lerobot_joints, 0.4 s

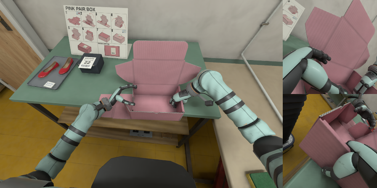R joints 36 35 -29 96 103 -102 -21, 436 -139 868, 1 -10 -100, -6 99 -10, 5, tips 13 31 103, 17 48 104, 4 49 104. L joints 4 23 -16 106 109 -35 12, 429 79 945, 4 -99 -10, -99 -2 -17, 76, tips 13 5 104, 18 -83 106, 2 -84 105. Torso joints 288. Base. Head 6 50. Camera 106 8 1407, 58 6 -81, 10 -100 -1
{"right_j1.pos": 35.8, "right_j2.pos": 34.9, "right_j3.pos": -29.5, "right_j4.pos": 95.6, "right_j5.pos": 103.3, "right_j6.pos": -101.9, "right_j7.pos": -21.0, "right_grip.pos": 7, "right_thumb_x.pos": 12.7, "right_thumb_y.pos": 30.6, "right_thumb_z.pos": 103.4, "right_index_x.pos": 17.5, "right_index_y.pos": 48.0, "right_index_z.pos": 104.1, "right_middle_x.pos": 3.7, "right_middle_y.pos": 49.0, "right_middle_z.pos": 103.9, "left_j1.pos": 3.6, "left_j2.pos": 23.0, "left_j3.pos": -16.2, "left_j4.pos": 106.2, "left_j5.pos": 108.9, "left_j6.pos": -34.6, "left_j7.pos": 11.7, "left_grip.pos": 95, "left_thumb_x.pos": 12.8, "left_thumb_y.pos": 5.0, "left_thumb_z.pos": 104.1, "left_index_x.pos": 17.7, "left_index_y.pos": -83.0, "left_index_z.pos": 105.6, "left_middle_x.pos": 2.4, "left_middle_y.pos": -84.4, "left_middle_z.pos": 105.3, "t1.pos": 288.1, "forward.pos": 0.0, "left.pos": 0.0, "turn_left.pos": 0.0, "pan.pos": 5.7, "tilt.pos": 49.6}

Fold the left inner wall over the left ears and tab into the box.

{"right_j1.pos": 35.4, "right_j2.pos": 34.7, "right_j3.pos": -29.6, "right_j4.pos": 95.4, "right_j5.pos": 102.6, "right_j6.pos": -101.7, "right_j7.pos": -21.4, "right_grip.pos": 0, "right_thumb_x.pos": 14.5, "right_thumb_y.pos": 41.8, "right_thumb_z.pos": 99.6, "right_index_x.pos": 17.6, "right_index_y.pos": 42.4, "right_index_z.pos": 102.6, "right_middle_x.pos": 3.8, "right_middle_y.pos": 48.1, "right_middle_z.pos": 103.6, "left_j1.pos": 0.5, "left_j2.pos": 29.9, "left_j3.pos": -11.2, "left_j4.pos": 111.6, "left_j5.pos": 114.4, "left_j6.pos": -37.1, "left_j7.pos": 14.9, "left_grip.pos": 93, "left_thumb_x.pos": 12.9, "left_thumb_y.pos": 3.9, "left_thumb_z.pos": 105.1, "left_index_x.pos": 17.6, "left_index_y.pos": -82.5, "left_index_z.pos": 105.5, "left_middle_x.pos": 2.8, "left_middle_y.pos": -83.3, "left_middle_z.pos": 105.3, "t1.pos": 287.9, "forward.pos": -0.1, "left.pos": 0.0, "turn_left.pos": 0.0, "pan.pos": 5.6, "tilt.pos": 49.6}
